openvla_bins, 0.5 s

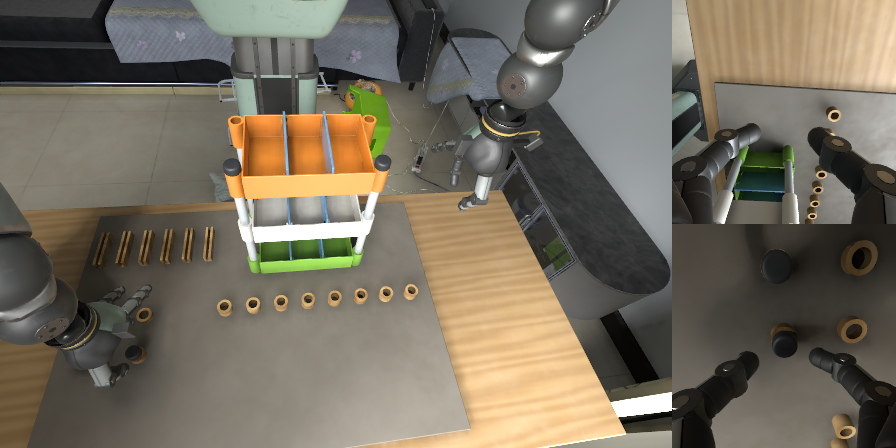R -362 215 580, -10 51 85, -11 -86 50, 41, tips 0 -30 145, 23 103 129, 0 28 146, -23 103 129. L 235 -63 642, -9 56 82, 11 83 -55, 38, tips 0 29 145, 23 -103 129, 0 -27 147, -23 -102 129. Base. Camera 1458, 9 -56 -82

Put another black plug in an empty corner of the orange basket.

127 140 147 128 128 128 53 128 135 127 128 128 128 128 122 128 128 128 128 128 128 128 128 128 128 77 128 128 128 128 128 128 128 128 128 128 128 128 128 128 128
